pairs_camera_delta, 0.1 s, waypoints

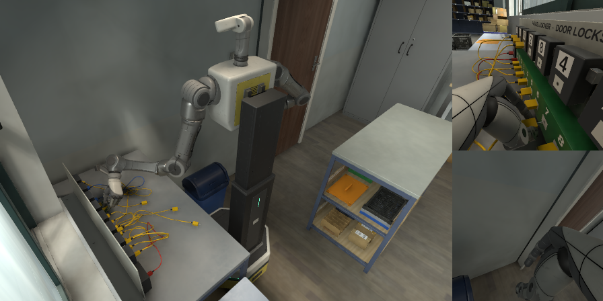R 95 -197 1942, -21 76 61, 15 -59 79, 18, tips 15 27 134, 17 75 135, 7 47 81, -11 44 71. L -599 286 1381, -47 87 12, -70 -46 55, 5, tips 16 -35 134, 17 -64 135, 7 -49 67, -11 -47 60. Base. Camera 1146, 4 -79 -61

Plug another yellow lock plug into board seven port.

R: position x=+0 y=+0 z=+0 rotation rx=-0.2 ry=+0.2 rz=+0.1 grip=+1 thumb thumb_x=+0 thumb_y=+0 thumb_z=+0 index index_x=+0 index_y=+0 index_z=+0 middle middle_x=+0 middle_y=+0 middle_z=+0 ring ring_x=+0 ring_y=+0 ring_z=+0 | L: position x=-4 y=+2 z=-3 rotation rx=-0.1 ry=+0.0 rz=+0.0 grip=-5 thumb thumb_x=+2 thumb_y=-15 thumb_z=-5 index index_x=+2 index_y=+14 index_z=-5 middle middle_x=+0 middle_y=+1 middle_z=+1 ring ring_x=+0 ring_y=+1 ring_z=+0 | base forward=+0 left=+0 turn_left=+0.0
